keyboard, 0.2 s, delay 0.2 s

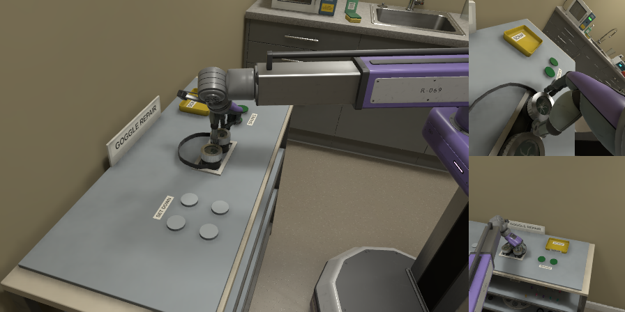R -11 558 854, -1 100 0, 35 1 94, 64, tips 15 8 122, 23 87 123, 7 87 123, -8 31 78, -18 32 70. Base. Camera 1467, 3 60 80, 100 -5 0

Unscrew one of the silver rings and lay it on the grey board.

> f2 e5 x4 index 0 1 0 middle 0 -1 0
